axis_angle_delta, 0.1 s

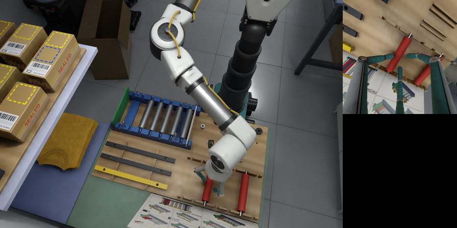R 659 -47 839, 0 0 -100, 1 100 0, 43, tips 0 -28 199, 25 14 199, -24 14 199. Base. Camera 921 -117 1765, -47 -14 -87, -26 96 -2

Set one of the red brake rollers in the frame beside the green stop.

position: 0.0 0.0 -0.5; rotation: -0.11 -0.98 -0.16 0.1; gripper: 4.4; thumb: 0.0 0.0 0.0; index: 0.0 0.0 0.0; middle: 0.0 0.0 0.0
base: 0.0 0.0 0.0
